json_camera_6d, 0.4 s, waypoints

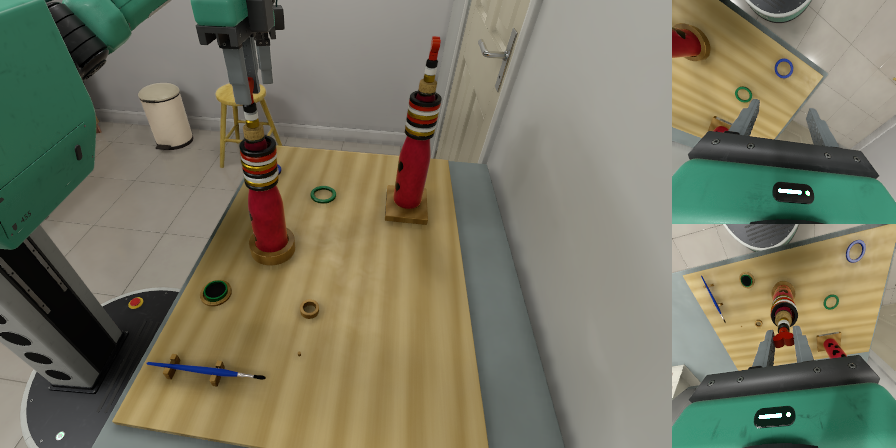R -122 -185 497, 0 72 69, 16 -68 71, 26. L -146 -318 746, -2 73 69, -23 -67 70, 70. Base. Camera 542, 1 -73 -69
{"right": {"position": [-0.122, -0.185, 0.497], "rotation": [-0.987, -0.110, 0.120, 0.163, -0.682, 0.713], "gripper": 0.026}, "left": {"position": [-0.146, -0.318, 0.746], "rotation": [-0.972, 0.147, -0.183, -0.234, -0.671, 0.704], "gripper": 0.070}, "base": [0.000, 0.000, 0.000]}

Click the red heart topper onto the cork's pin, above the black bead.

{"right": {"position": [-0.122, -0.185, 0.498], "rotation": [-0.987, -0.111, 0.119, 0.163, -0.680, 0.715], "gripper": 0.046}, "left": {"position": [-0.146, -0.317, 0.746], "rotation": [-0.972, 0.147, -0.183, -0.234, -0.671, 0.704], "gripper": 0.070}, "base": [0.000, 0.000, 0.000]}
